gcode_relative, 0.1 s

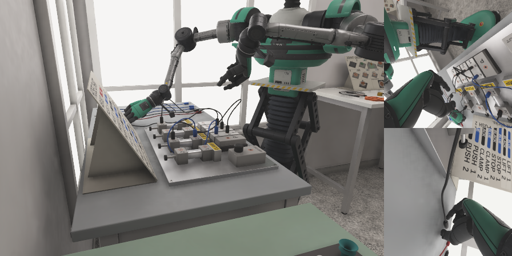R 513 -500 11, 28 -72 -63, 94 35 2, 15, tips 13 26 125, 15 67 126, 7 43 74, -10 40 66, -22 39 60. L 436 -25 228, 32 -69 -65, 91 3 41, 15, tips 15 -26 124, 15 -67 125, 7 -43 74, -10 -40 66, -21 -39 59. Base. Camera 1162 488 365, -70 -64 -31, -67 74 0

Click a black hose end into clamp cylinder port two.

T1 G91 G1 X0.0 Y0.0 Z0.0 A0.0 B0.0 C0.0 S13.5
T1 M100 (thumb) -0.2 0.9 -0.2
T2 G91 G1 X0.0 Y0.0 Z0.0 A0.0 B0.0 C0.0 S14.7
